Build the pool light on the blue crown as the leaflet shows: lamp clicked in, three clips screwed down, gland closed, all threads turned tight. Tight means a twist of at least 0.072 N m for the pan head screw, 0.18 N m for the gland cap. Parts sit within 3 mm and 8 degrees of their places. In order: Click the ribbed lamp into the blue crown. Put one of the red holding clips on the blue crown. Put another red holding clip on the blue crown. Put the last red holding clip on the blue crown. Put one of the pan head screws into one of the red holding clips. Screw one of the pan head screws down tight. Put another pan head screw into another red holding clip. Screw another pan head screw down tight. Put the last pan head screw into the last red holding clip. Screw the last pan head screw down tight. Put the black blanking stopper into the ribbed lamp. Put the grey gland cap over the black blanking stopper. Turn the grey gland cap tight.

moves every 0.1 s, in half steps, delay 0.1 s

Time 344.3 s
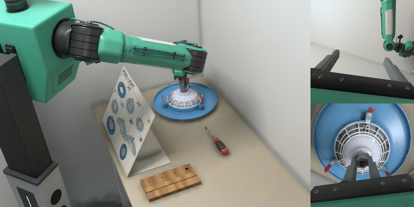C535 R504782665500600500452500412027e512692579 L428699649595473513527596502110e300748597

R496496499501610498500
R497496500501610498500
R497496500500610497500
R497496500500610497500
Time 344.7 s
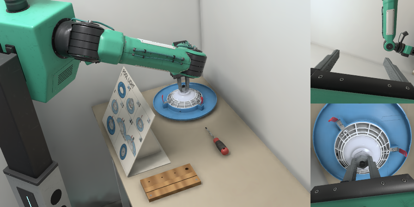C535 R504782665500600500404500474027e511694578 L428699649595473513527596502110e300748598

R498496499500610497500e493512500
R497496498500610497500
R497496498500610497500
R497496498500612497500
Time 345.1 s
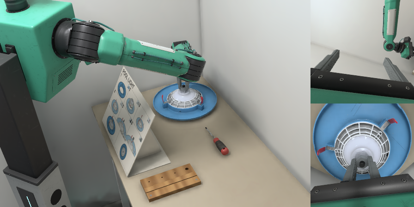C535 R504782665500600500414500551027e510698577 L428699649595473513527596502110e300748598

R498496499498612499500e492514501
R498496499498610499500
R498496499498610499500
R496496499498612499500
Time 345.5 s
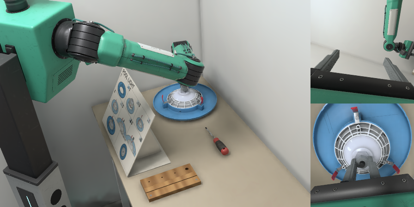C535 R504782665500600500477500597027e508701575 L428699649595473513527596502110e300748597

R496496499498610499500e487516501
R497496498498610499500
R497496498500610500500
R497494498501610498500
